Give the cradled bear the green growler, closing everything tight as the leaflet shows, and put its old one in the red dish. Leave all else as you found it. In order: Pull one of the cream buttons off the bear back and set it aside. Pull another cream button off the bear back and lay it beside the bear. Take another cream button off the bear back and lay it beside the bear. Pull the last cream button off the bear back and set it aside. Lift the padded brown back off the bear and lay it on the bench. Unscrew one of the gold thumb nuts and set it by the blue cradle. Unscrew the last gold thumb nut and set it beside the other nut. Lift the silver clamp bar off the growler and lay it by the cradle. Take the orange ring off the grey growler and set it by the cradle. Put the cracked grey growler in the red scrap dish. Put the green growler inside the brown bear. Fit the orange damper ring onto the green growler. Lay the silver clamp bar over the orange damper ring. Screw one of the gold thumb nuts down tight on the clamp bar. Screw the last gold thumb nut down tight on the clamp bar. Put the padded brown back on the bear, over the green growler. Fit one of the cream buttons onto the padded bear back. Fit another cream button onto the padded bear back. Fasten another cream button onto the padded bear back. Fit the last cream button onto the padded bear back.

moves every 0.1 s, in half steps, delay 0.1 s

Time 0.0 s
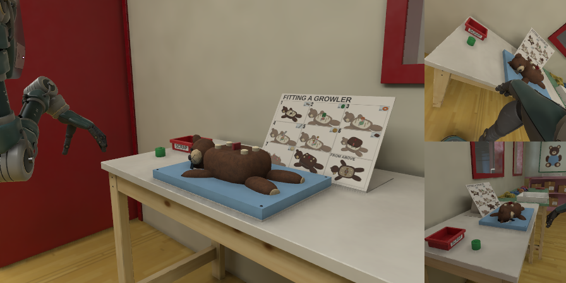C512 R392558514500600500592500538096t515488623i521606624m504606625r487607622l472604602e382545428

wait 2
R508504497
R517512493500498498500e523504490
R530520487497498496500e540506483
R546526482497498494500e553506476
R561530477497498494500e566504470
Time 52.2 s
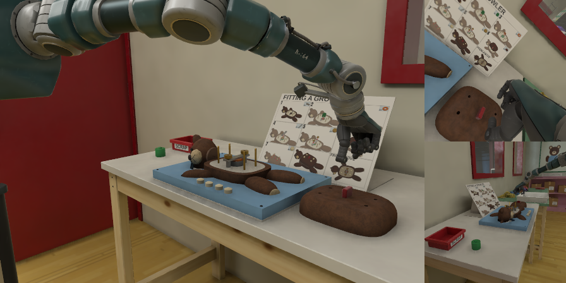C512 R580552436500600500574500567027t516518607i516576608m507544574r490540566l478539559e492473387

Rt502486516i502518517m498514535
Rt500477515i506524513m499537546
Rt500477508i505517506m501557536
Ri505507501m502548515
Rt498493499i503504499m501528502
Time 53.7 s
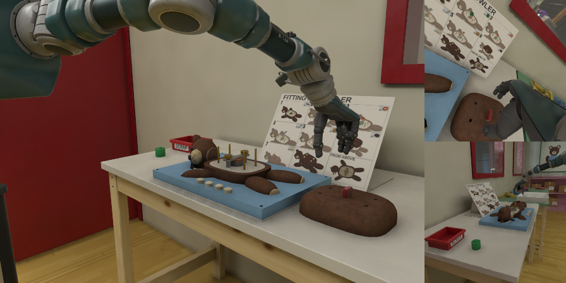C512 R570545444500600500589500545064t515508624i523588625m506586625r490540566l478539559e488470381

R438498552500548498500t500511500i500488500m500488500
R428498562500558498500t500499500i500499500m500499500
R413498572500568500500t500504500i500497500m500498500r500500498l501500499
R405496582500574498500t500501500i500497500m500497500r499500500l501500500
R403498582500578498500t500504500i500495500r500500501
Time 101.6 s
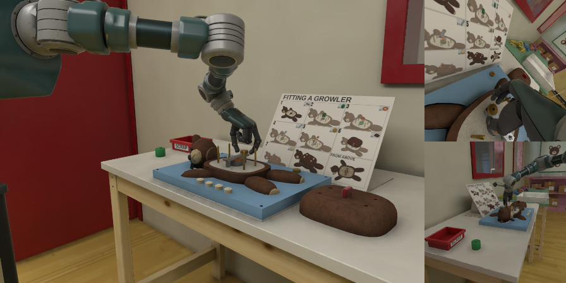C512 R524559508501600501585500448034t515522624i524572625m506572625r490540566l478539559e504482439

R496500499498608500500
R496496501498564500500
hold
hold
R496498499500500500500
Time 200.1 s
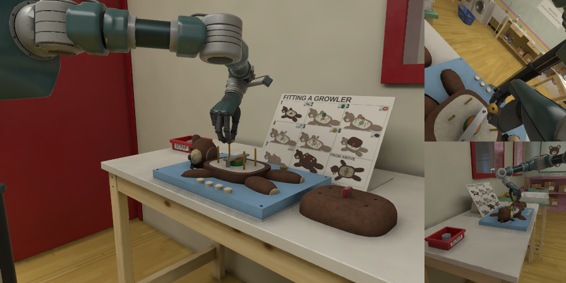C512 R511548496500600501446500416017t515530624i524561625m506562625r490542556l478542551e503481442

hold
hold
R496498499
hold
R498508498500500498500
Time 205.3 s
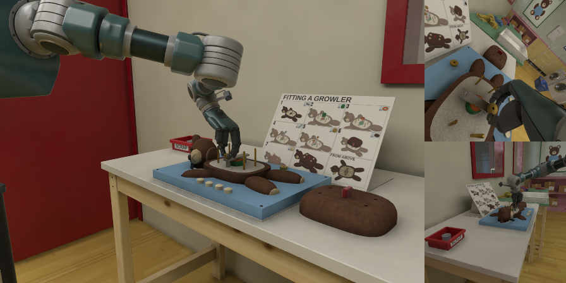C512 R510559495500600500566500425020t515528624i524564626m505564626r490543556l478542551e502493434

R497500496500422500500t500494500i500508499m501507499r500499502l500499503e505472448
R498500498500394502500m501507499r500498506
R496498499500382502500i499504500m501504500r500499505l501497504
R493498497500378502500r500499503l501499504
R493500497500378502500r500498503l500499504
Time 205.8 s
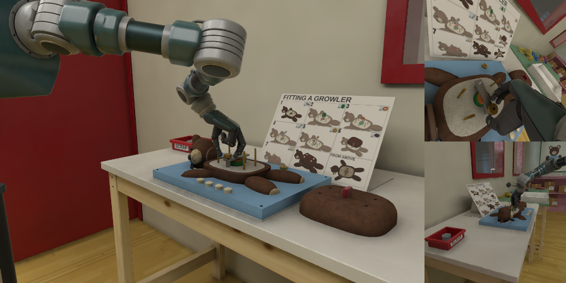C512 R510559495500600500600500490034t515523624i524572625m506572625r490541561l478540555e502487419

R496500499502380502500r500498503
R496498501502396502500r500499503l500500502
R498498498502412502500
R498500498502420502500
R498500498502430502500r500501501
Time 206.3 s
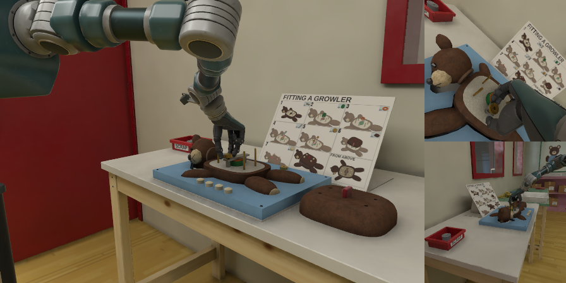C512 R510559495500600499563501578034t515522624i523571626m506572625r490539565l478539559e497479399

R498498500502438502500
R498498500502444502500r500501501
R498498498502444502500
R498500498500442500500
R498498500500440500500
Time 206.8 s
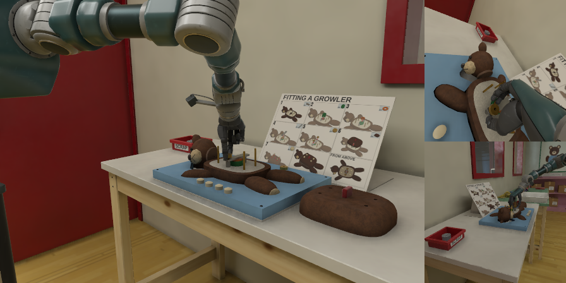C512 R510559495500600500511500599034t515522624i523571626m506572625r490540566l478539559e496477396

R496498501500438502500
R496498501502438502500
R496498501502424502500e516510542
R498498498500404500500
R500496500500388500500
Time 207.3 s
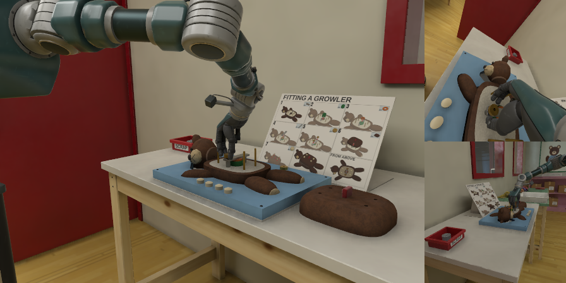C512 R510559495500600500455500589034t515522624i523571626m506572625r490540566l478539559e499480403

R498498500500380502500
R498498500500378502500e515522609
R498498498498378502500
R500498498498378500500
R500498498498378500500e498504594
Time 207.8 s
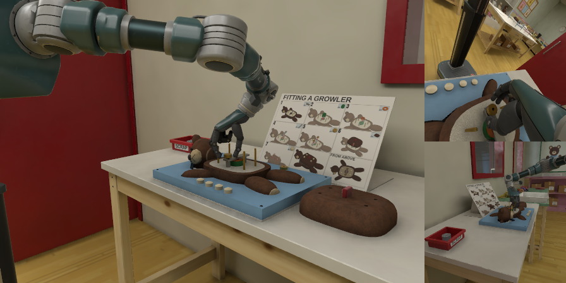C512 R510559495499600501400499505034t515522624i523571626m506572625r490540566l478539559e503485427

R500498498498378498500
R500498498498378498500
R498498498498404498500
R498498498498450498500
hold
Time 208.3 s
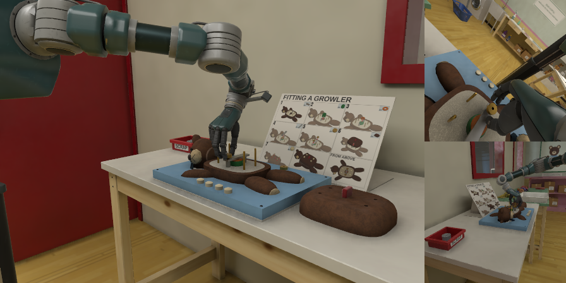C512 R510559495499600500445500417034t515522624i523571626m506572625r490540566l478539559e503485444

hold
hold
Rt500504501i500494500m500495500
hold
Rt500504500i500494500m500495500
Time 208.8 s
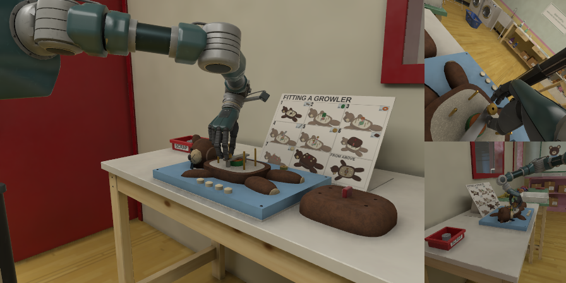C512 R510559495500600500450499413030t515524625i523568626m506569626r490540566l478539559e502485444

Rt500506500i500494500m500495500
Rt500506500i500494500m500495500
Rt500500499i500494500m500494500
Rt500499499i500499499m500494499
Rt500506499i500496499m500498499
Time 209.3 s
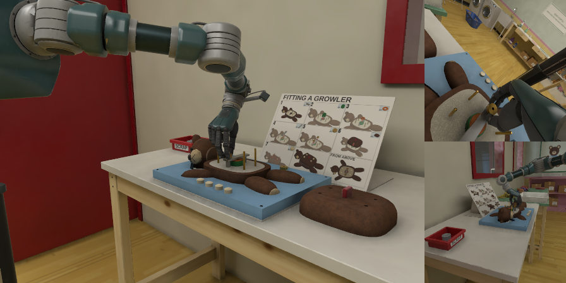C512 R510559495500600499450499413020t515527625i524562626m506562626r490540566l478539559e502485444

Rt501516497i499493498m500497498r500500498l501500499
Rt502522494i498490497m500494497r500500497l501500497
R500498500500514500500t502518495i498491497
R502498500502542498500t502516496r500500497l501500497e501498494
R502500498502574498500i499490497r500500497
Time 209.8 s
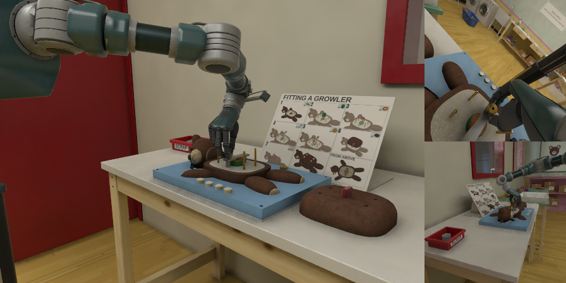C512 R510559495500600499444499417017t514529624i524562626m507562625r490540563l479539556e502485444

R502500498502600498500t504517495i499489496m499492496l500500498
R500500500500616498500t505519494i498488496m499490496r500500497l500500498
R500500498500622498500t505521493i497487496m499489495l500500498e505494426
R498500498500624498500r500501497l500501498
R498500498502624498500
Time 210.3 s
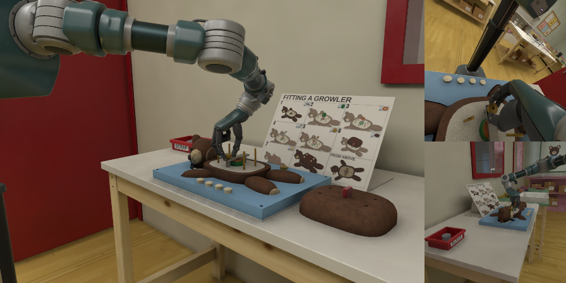C512 R510559495500600499400500497017t514530624i524562626m506562625r491540559l479539553e503486432

R498500498502622498500m500490496r499501498l500501499
R496500499502622498500
R496500499502614498500
R496500499502598498500t504521493i498487495r500501499l500501499
R496500499500586498500
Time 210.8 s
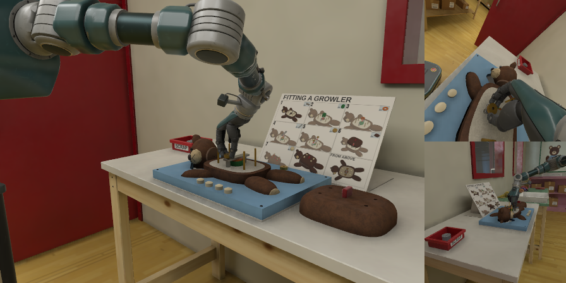C512 R511559495500600499448501586017t514530624i524562626m507561625r490541557l479541552e500481406

R496500499500576498500
R496500499502568500500
R494500499502560500500
R494500499500556498500
R494500499500558498500
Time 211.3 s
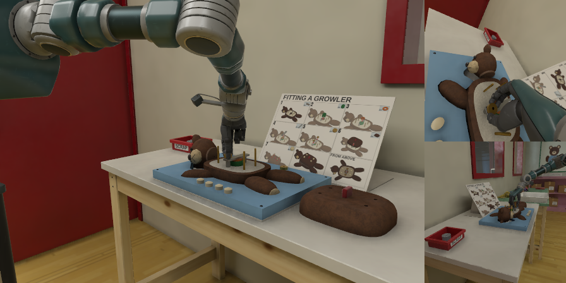C512 R511559495499600500509500600017t514529624i524561626m507561625r490542556l478541551e497478397

R494500499500560498500t505522493m499491497r500501499
R496500501500562498500
R496500501500562498500
R496500501500568498500e512504524
R496500501500586498500
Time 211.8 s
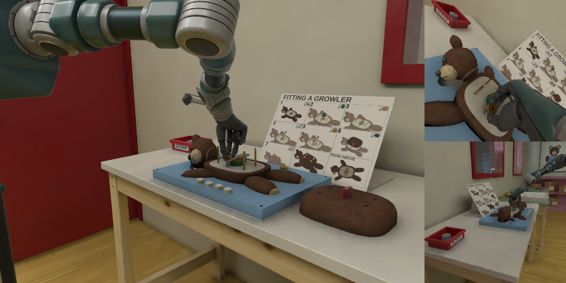C512 R511559495499600500559500581017t515529625i524561626m506561625r490543556l478541551e497478397

R496498503500602498500
R498498502500614498500
R498498502498620498500
R500498502498622498500
R500498502497622496500e508534604
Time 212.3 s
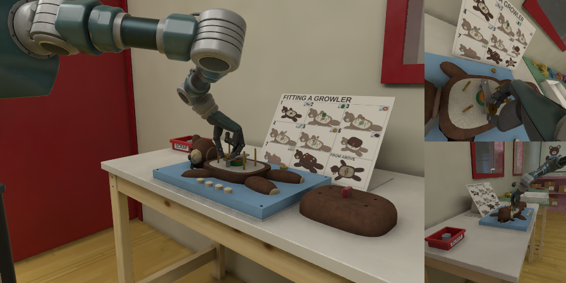C512 R511559495499600501600501497017t515529625i524561626m506560625r490543556l478541551e502484414

R500498502497622496500
R500496502498614498500
R500496502498574498500
R500496502498530500500t507523492m500492496
hold
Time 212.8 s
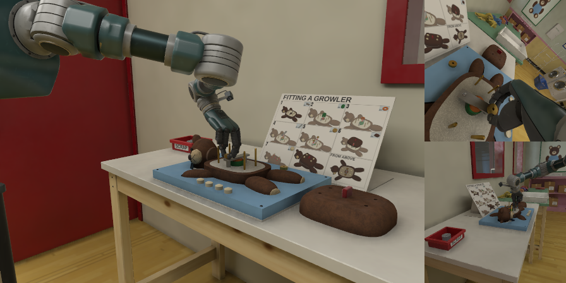C512 R510559495500600500562500421017t514529625i524561625m506561625r490543556l478541551e502493434

hold
R498496502500496500500t505517495i498491497m500494497
R498496502500494500500t501506499i499497499m500498499
R500496502500492500500t499499500i500501500m500501500
R500498502500486500500t499499500m500501500
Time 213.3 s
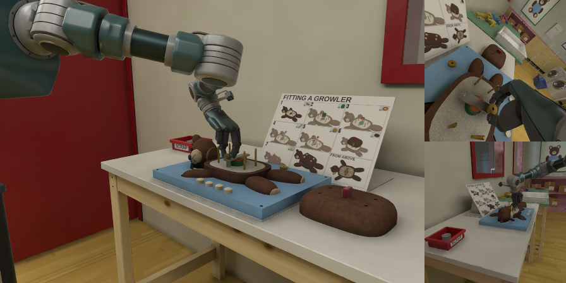C512 R510559495500600500563500422018t514528625i524562626m506561625r490543556l478541551e502493434

R498498502500470500500t500499500i500502500m500502500e503486485
R496498501500450500500t501498500i500502500m500502500
R496498499500420502500t501495500i500506500m500506500r500499502l500499501
R496498499500394502500t501494500i500508500m500509500r500497503l501498503
R495498497500382502500t501497500r500498506l501498505
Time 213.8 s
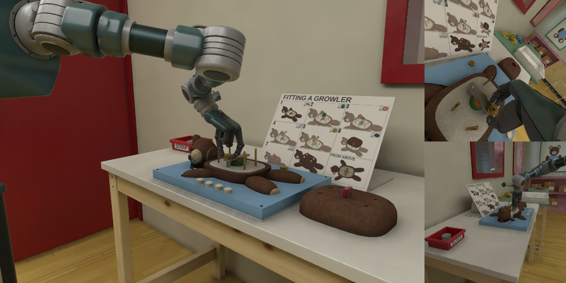C512 R511559495499600500591501459028t514523625i524566626m506567625r490542557l478541551e503489428

R494500499500378502500m500503500r500499504
R494500499500378502500
R494500499502380502500r500501504l500500502
R494498499502396502500r500500504
R496498499502412502500r500501503l500500502
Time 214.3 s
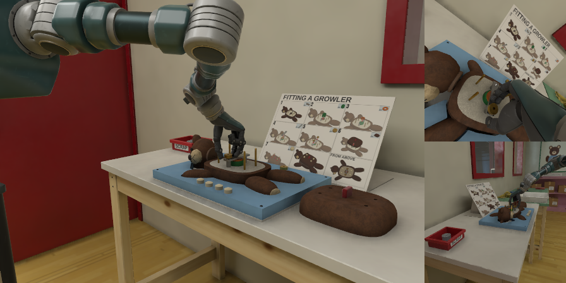C512 R511559495499600499579501561035t515521625i524571626m506572626r490540563l479539557e499481404

R498500500502420502500r500500502l500500502
R500500498502430502500
R498498498502438502500
R498498498502442502500
R498498500500444502500
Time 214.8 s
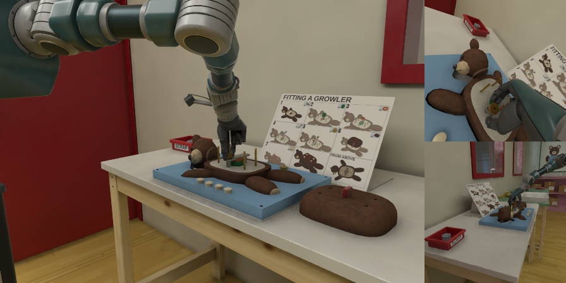C512 R510559495499600499526501597035t515521625i524571626m506572625r490540566l478539559e496477396

R498498500500444500500
R496498501502440500500
R496500501502438502500e512502524
R496498501500438502500
R498496500500424500500
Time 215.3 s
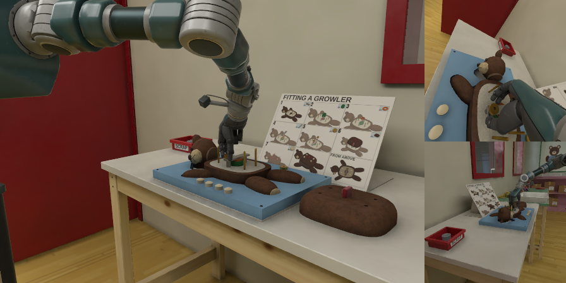C512 R511559495500600500474500597035t515521625i524571626m506572625r490540566l478539559e498478399

R496500499500404502500
R498498500500388502500
R498498500500380502500
R498498498500378502500e515518609
R498498498500378500500
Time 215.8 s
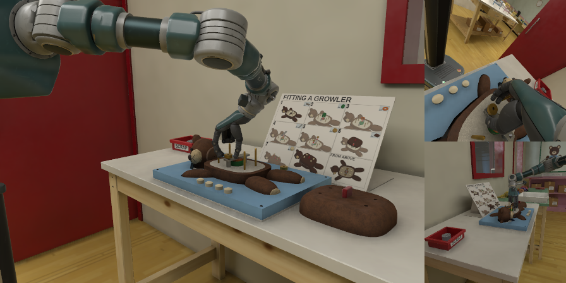C512 R511559495500600500407500537035t515521625i524571626m506572625r490540566l478539559e502483417

R500496500500378500500
R500498498498378500500
R500498498498378498500e496500580
R498500498498378498500
R498498498498404498500
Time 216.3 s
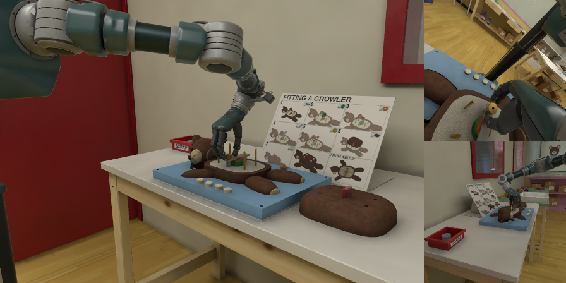C512 R511559495500600501425500434035t515521625i524571626m506572625r490540566l478539559e503485440

R500498498498450498500
hold
R500500498
hold
R496500499t500507500i500494500m500495500
hold
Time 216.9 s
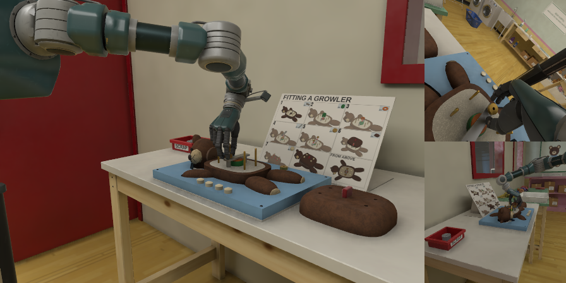C512 R511559495500600500450500413035t515521625i524571626m506572625r490540566l478539559e503485444

Rt500507500i500494500m500494500
Rt500506500i500494500m500494500
Rt500506500i500494500m500494500
Rt500500499i500494499m500499499
Rt500507498i499497499m500497499
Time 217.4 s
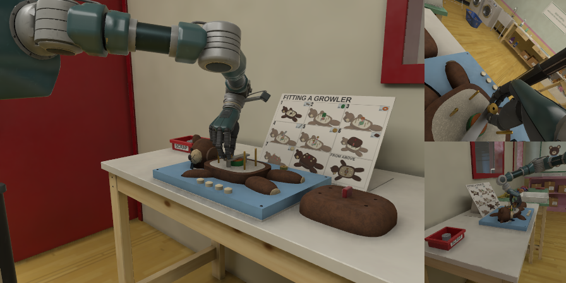C512 R511559495500600500450500413019t515529625i524563626m506565626r490540566l478539559e502485444

Rt501515495i498494498m500494497r500500498l500500499
Rt501518495i498494498m500492497r500500497l501500497
Rt502516495i499493498
R498498498500514500500r500500497l501501497
R500498498500540498500r500500497
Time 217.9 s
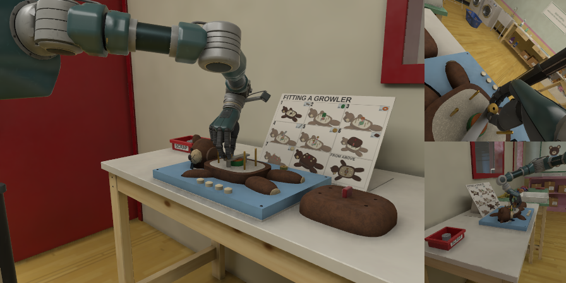C512 R511559495500600500449500414017t515531624i524562626m507564625r491540563l479539556e502485444

R500498498500572498500m499492497l500500498e501504482
R500498498500600498500t502516495r499500497l500500498
R498500498500616498500t502518495i498492497m499490496l500500498
R498500498500622498500t502519494i498490497m500489496r500501497l500501498e505496426
R496498499502624498500t503520493i498490496l500501498
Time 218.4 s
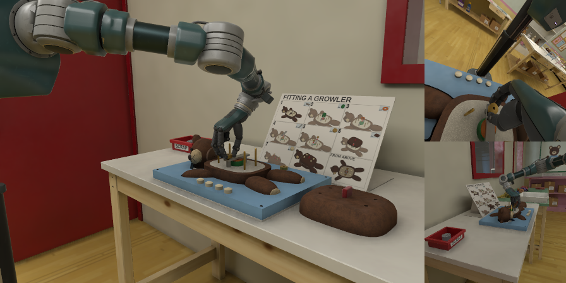C512 R511559495500600499403500475017t515531624i524562626m506564625r490540559l479540553e503486437

R496498501502624498500r500501498
R496500501502622498500r500501498l500501499
R496500501502622498500
R496498501502614498500
R496498501502598500500r499501499
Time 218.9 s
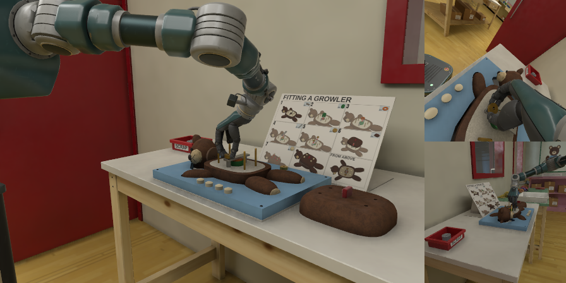C512 R511559495500600499434501575016t516531624i524561625m507564625r490542556l478542551e501482411

R496500501500584498500
R498500500500576498500
R498500500502566498500
R498500498502560500500
R498500500500558500500
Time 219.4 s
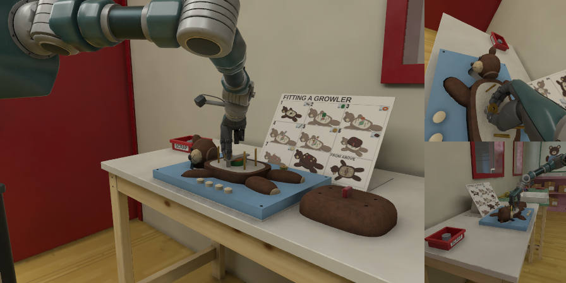C512 R511559495500600500498500600016t516531624i524561625m507563625r490543556l478542551e497478398

R498500500498558498500
R498500500500558498500
R498498500500560498500
R498498500500562498500
R498498500500566498500e510506521
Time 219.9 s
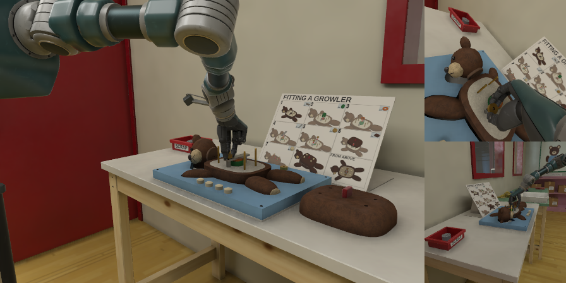C512 R511559495499600500548501588016t516531624i524561625m507563625r490543556l478542551e496477396

R500498500500582498500
R500498500500598498500
R500498500502610498500e522528577
R502498500500618498500t500521493i498491497
R502496500500622498500
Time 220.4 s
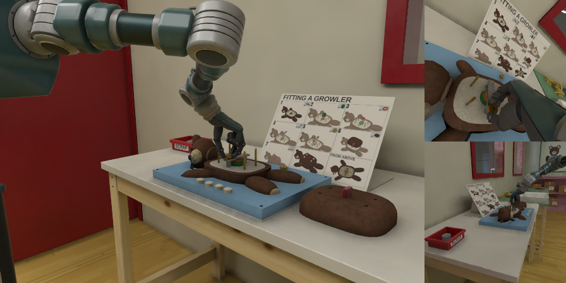C512 R511559495499600501597500523016t516530624i524561625m507563625r490543556l478542551e500482408

R502498498498624498500e510532602
R502496498498624498500
R502496498498620498500
R500496498498582498500
R500496498498536500500t504522493i499494498
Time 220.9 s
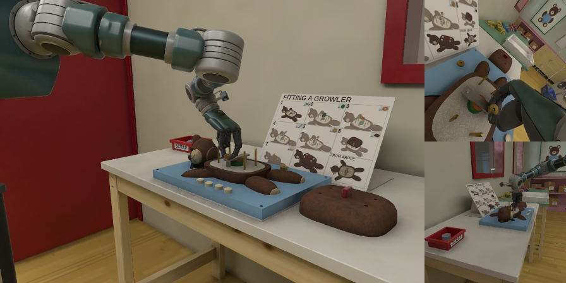C512 R511559495501600501567500426016t513530625i524559625m507563625r490543556l478542551e502491432

hold
hold
R500498498500498500500t503514496i499496499m499494497
R500498498500494500500t500502500i500499500m500499500
R500498498500492502500t499499500i500501500m500501500
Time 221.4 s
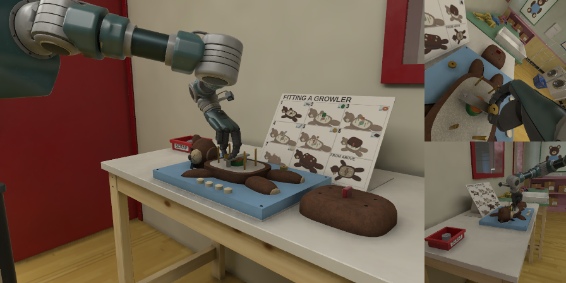C512 R511559495501600500562499422017t513529625i524560625m506564625r490543556l478542551e502492435

R500498498500488502500t500499500i500502500m501502500
R498498498500472502500t500499499i500503500m500503500
R496498499500450502500t500499499i500503500m500503500e505478471
R496500499500420502500t500495499i500508500m500507500r500499502l500499502
R496500499500394502500t501494500i500508501r500499503l500499503
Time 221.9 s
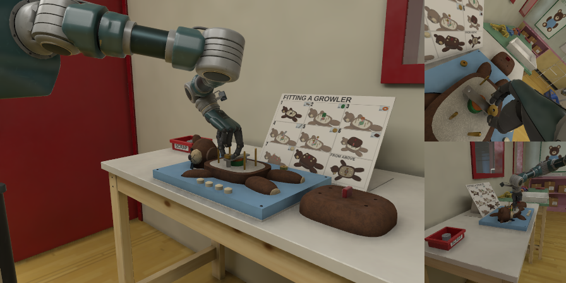C512 R511559495500600501582500442025t513525624i524563625m506567626r490543556l478542551e503490431

R493500497500382502500t502496500m500504500r500498507l501497504
R494500499500378502500t502499500i500503500m500501500r500500505l501499505
R494500499500378502500t501501500r500500503
R494500501502380502500r500500502l500500503
R496498501502396502500t500501500r500500502
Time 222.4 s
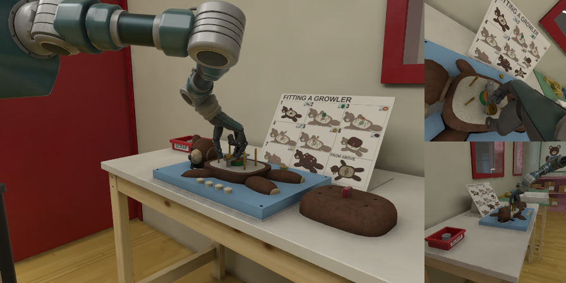C512 R511559495499600499590501543035t515521624i524571625m507572626r490541563l478540557e501482408

R496498499502412502500r500500502l500500502
R496500499502422502500r500500502
R498500498502430502500l501500501
R498500500502438502500r500499501
R498500500502442502500
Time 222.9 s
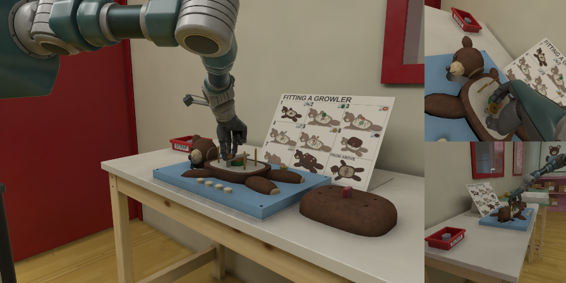C512 R511559495500600499536501593034t515522624i524571625m506571625r490541565l479539560e497477396

R498500500500444502500m500501500
R498500500500442502500
R496500501500440502500
R496498501502440502500
R496498501502438502500e513504530
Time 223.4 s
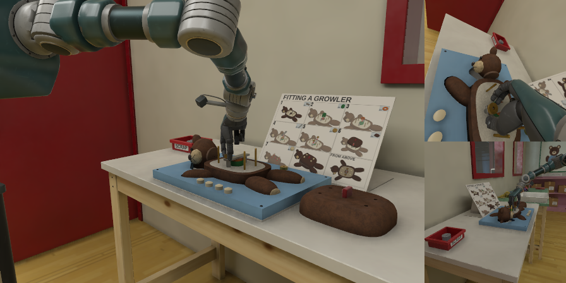C512 R511559495499600499486501599034t515522624i524571625m506571625r490540566l479539560e497478398

R496498499500426500500
R498496500500406500500
R498500498500390502500
R498498500500380502500
R498498500500378502500e513522607
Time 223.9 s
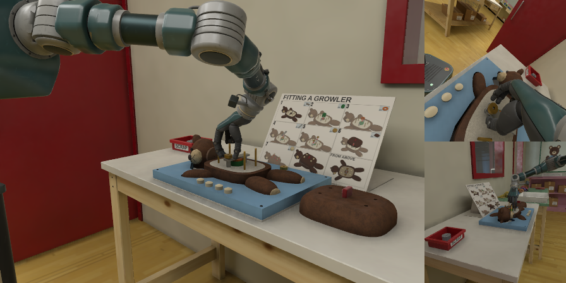C512 R511559495500600500419500558035t515522624i524571625m506572625r490540566l479539560e501481412

R498498500500378500500
R500498498498378500500
R500498498498378500500e499504596
R500500498498378500500
R500498498498378498500
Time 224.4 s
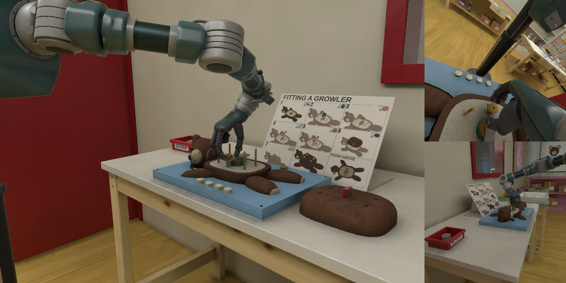C512 R511559495499600501411500454035t515522624i524571625m506572625r490540566l479539560e503485437

R498498498498400498500
R498498498498446498500e498490523
hold
R500500498500498498500
hold
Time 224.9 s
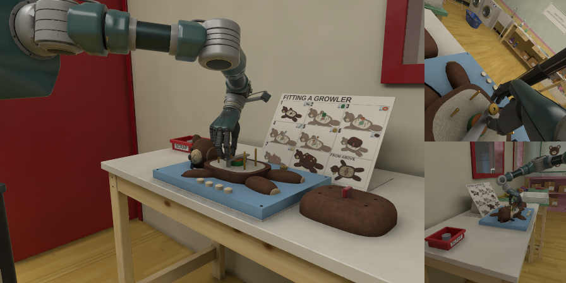C512 R511559495500600500450500413035t515522624i524571625m506572625r490540566l479539560e503483445

Rt500505500i500496500m500495500
hold
Rt500505500i500495500m500495500
Rt500504500i500495500m500495500
Rt500504500i500495500m500495500
Rt500504500i500495500m500498500
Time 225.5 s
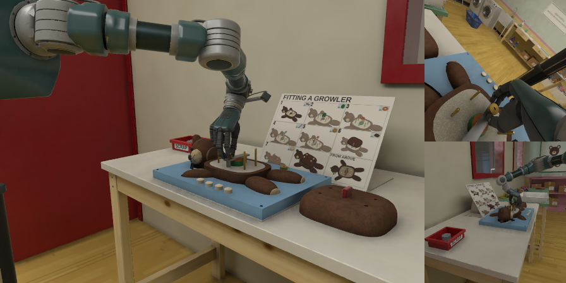C512 R511559495500600500450500413023t515527624i524565625m506566625r490540566l479539560e503483445

Rt500499500i500495500m500501500
Ri499497500
Rt500507498i499498499m500495498l500500499
Rt501514496i498495497m499492497r500500497l500500497
R498500500500512500500t501513497i499495498l501500497
R496498501502538500500t501513497i499493498m500493498r500500497
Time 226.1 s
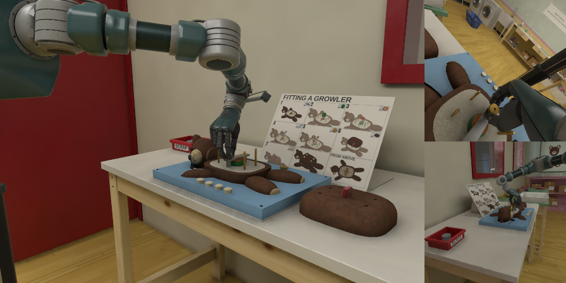C512 R511559495500600500450500413018t515530624i524561625m506564625r490540565l479539559e503483445

R496498501502568498500r500500497l501501498
R496500501502594498500m500492497l500500498
R496500501500608498500r500500497l500500498
R496500501500612500500t501513495i498492497m499490496r500501497l500500498e503500435
R496500503502612498500t501516495i498491497m499490496l500501498
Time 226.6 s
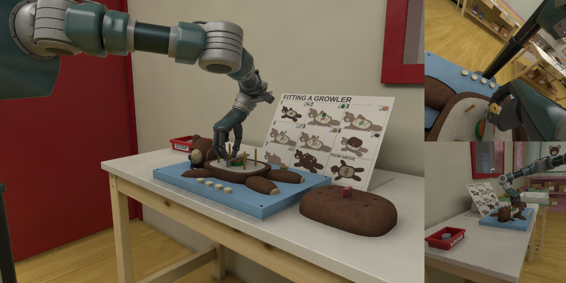C512 R511559495501600499408500461017t516531624i524562625m507565625r490540561l479539555e503486437

R496500503502612498500t501517494i498490497m499489496r500501497l500501498
R496500503502614498500r500501498l500501498
R497500505502614498500t500517494e486478401
R499500504502610498500r500501499l500501499
R499500504502602498500
